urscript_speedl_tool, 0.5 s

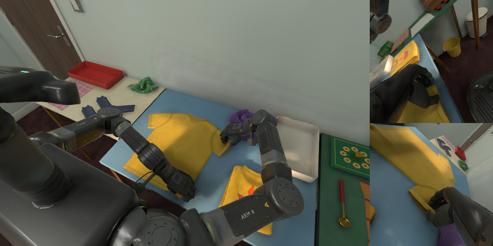R 178 711 494, 0 100 0, -89 -1 46, 15, tips 16 37 122, 21 68 124, 4 66 124, -12 66 121, -28 68 109. L -56 709 253, -1 100 0, -89 -1 46, 38, tips 15 -21 125, 21 -73 125, 4 -74 125, -12 -74 121, -27 -76 109. Base. Camera 725, -4 74 67, 100 5 0

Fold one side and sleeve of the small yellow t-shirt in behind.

speedl(in_tool([-0.001, -0.001, -0.011, 0.00, 0.00, 0.00]), a=5) # right
rq_move(200) # right
set_thumb([-0.001, -0.008, 0.003]) # right
set_index([0.000, 0.000, 0.000]) # right
set_middle([0.000, 0.000, 0.000]) # right
set_ring([0.000, -0.005, 0.000]) # right
set_little([0.000, -0.005, 0.000]) # right
speedl(in_tool([-0.001, 0.002, -0.009, 0.00, 0.00, 0.00]), a=5) # left
rq_move(160) # left
set_thumb([0.001, 0.000, -0.002]) # left
set_index([0.000, 0.000, 0.000]) # left
set_middle([0.000, 0.000, 0.000]) # left
set_ring([0.000, 0.000, 0.000]) # left
set_little([0.000, 0.000, 0.000]) # left
set_base([0.000, 0.000, 0.000])
